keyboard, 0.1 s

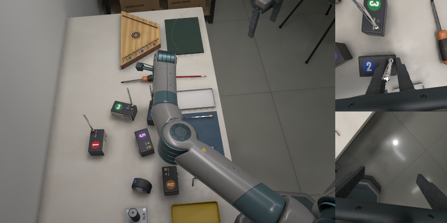R 362 914 946, 0 100 0, 77 0 64, 128. L -100 1055 677, -22 97 0, 3 0 100, 22. Camera 1126, -4 86 51, 100 4 0

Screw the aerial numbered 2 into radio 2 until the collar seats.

L> w1 q8
